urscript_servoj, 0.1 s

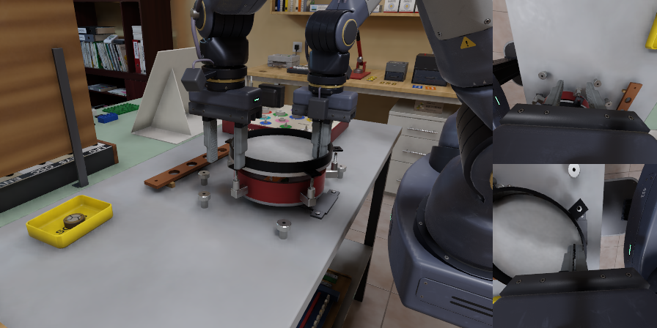R joints -20 38 26 113 -38 54 -18, 333 13 115, -1 -1 -100, -100 0 1, 3. L joints 10 26 22 105 -35 59 -59, 441 191 142, 0 0 -100, 100 0 0, 44. Torso joints 498. Base. Camera 142 644 369, 45 -79 -40, -87 -50 1
servoj([-0.3483, 0.6634, 0.4555, 1.9736, -0.6689, 0.9475, -0.3123]) # right
rq_move(248) # right
servoj([0.1669, 0.4623, 0.3862, 1.8329, -0.6101, 1.0370, -1.0248]) # left
rq_move(153) # left
set_torso([0.498])
set_base([0.000, 0.000, 0.0000])

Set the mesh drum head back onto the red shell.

servoj([-0.3543, 0.6785, 0.4403, 1.9855, -0.6919, 0.9192, -0.2945]) # right
rq_move(254) # right
set_base([0.000, 0.000, 0.0001])
